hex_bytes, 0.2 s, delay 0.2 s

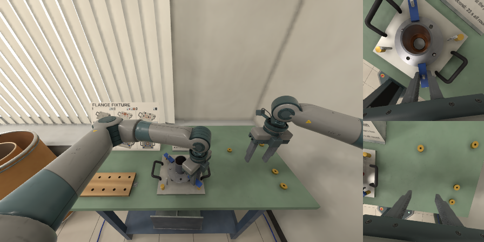R 337 457 345, 0 100 0, 100 0 0, 70. L 62 547 297, -1 100 0, 70 0 71, 22. Base. Head 0 35. Camera 751, 0 58 81, 100 0 0

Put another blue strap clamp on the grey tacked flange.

800800800800800800745800800810800800800FFF800800800800800
